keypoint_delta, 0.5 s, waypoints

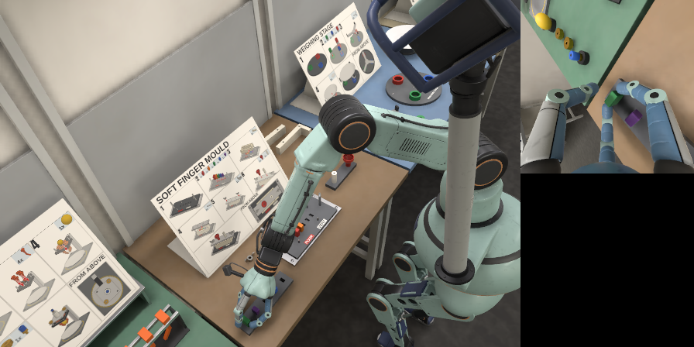R -174 1105 504, -44 71 -55, 45 70 55, 32, tips 0 -23 147, 21 12 147, -21 12 147. Base. Camera 1146, -9 73 68, 99 12 0

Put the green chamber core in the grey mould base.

R501501501501502502495494494t500502500i497499500m503498500 B500500500
